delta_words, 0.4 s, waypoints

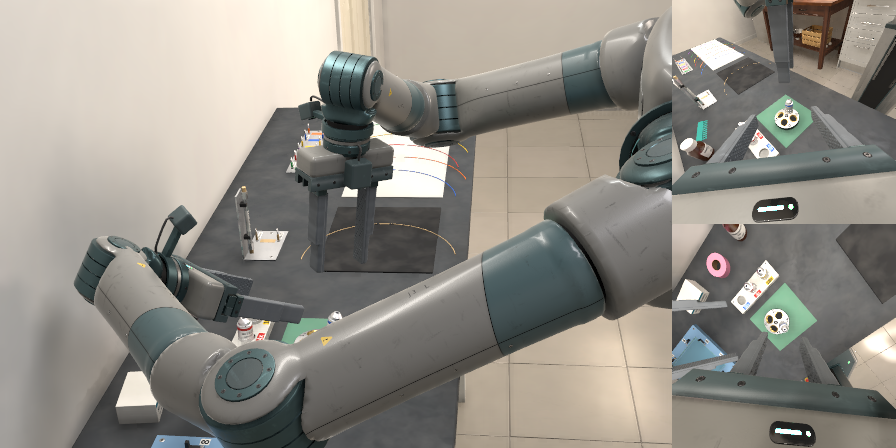R -40 649 1191, -13 99 -4, 86 13 50, 60. L -140 670 1123, 62 53 58, 68 0 -73, 100. Base. Camera 1650, -3 45 89, 100 7 0

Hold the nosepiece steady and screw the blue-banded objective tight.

done
